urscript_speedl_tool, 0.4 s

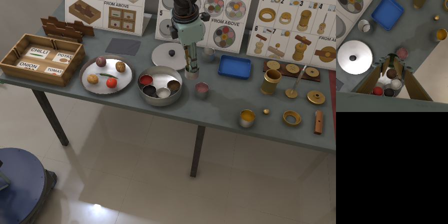R 102 825 857, 16 99 4, 27 -1 -96, 30. Base. Camera 955, 1 80 60, 100 -1 0

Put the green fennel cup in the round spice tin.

speedl(in_tool([-0.164, -0.102, -0.005, 0.02, 0.00, -0.11]), a=5)
rq_move(213)
set_base([0.000, 0.000, 0.000])
